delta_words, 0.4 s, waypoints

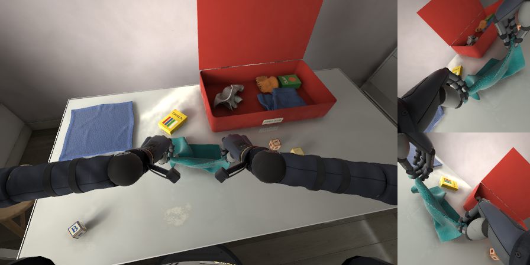R 91 558 307, -8 99 14, -32 -16 93, 0, tips 15 41 124, 22 51 126, 3 47 125, -13 47 122, -27 49 109. L -102 557 303, 7 99 15, -28 16 -95, 0, tips 15 -44 122, 22 -60 126, 4 -53 123, -13 -52 122, -28 -54 109. Base. Head 0 54. Camera 666, 0 81 59, 100 0 0

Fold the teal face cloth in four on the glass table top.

R down 31 near 43 ccw 1 tipright 1t502523490i497483493m501494496r500500500l500500500 L right 1 down 31 near 43 cw 2 tipleft 2t503485493i499514495m500501499r500500500l500499500 B500500500 E499500
